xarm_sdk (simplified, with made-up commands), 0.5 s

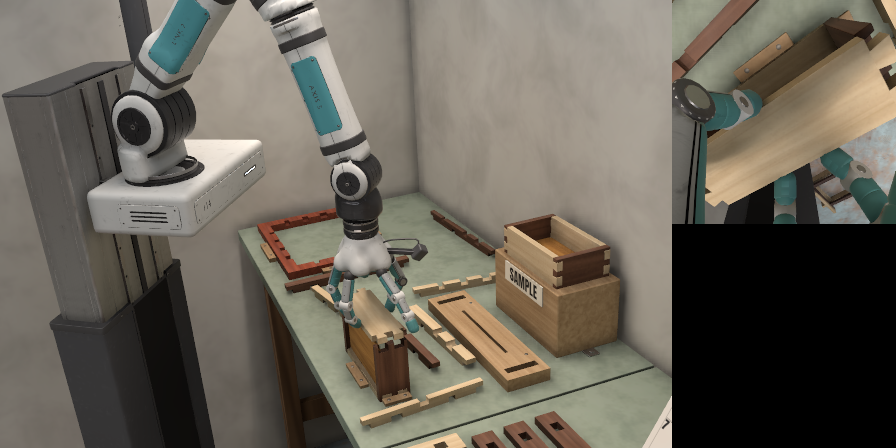R 439 -27 131, 0 0 -100, -80 -60 0, 59, tips 0 -38 147, 112 -36 129, 21 31 147, -21 31 147, -112 -36 129. Camera 805 -1127 787, -32 86 -39, 95 31 -10
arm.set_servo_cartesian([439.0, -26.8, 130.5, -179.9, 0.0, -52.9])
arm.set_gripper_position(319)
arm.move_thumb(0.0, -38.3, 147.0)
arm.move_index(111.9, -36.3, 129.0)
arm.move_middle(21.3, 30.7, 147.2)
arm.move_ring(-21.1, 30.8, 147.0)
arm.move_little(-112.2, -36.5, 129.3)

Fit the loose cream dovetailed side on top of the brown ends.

arm.set_servo_cartesian([439.1, -26.2, 127.3, -180.0, 0.0, -53.4])
arm.set_gripper_position(239)
arm.move_thumb(0.0, -25.8, 142.7)
arm.move_index(111.2, -36.2, 128.8)
arm.move_middle(18.0, 22.1, 144.4)
arm.move_ring(-17.2, 22.0, 144.3)
arm.move_little(-112.3, -36.5, 128.8)
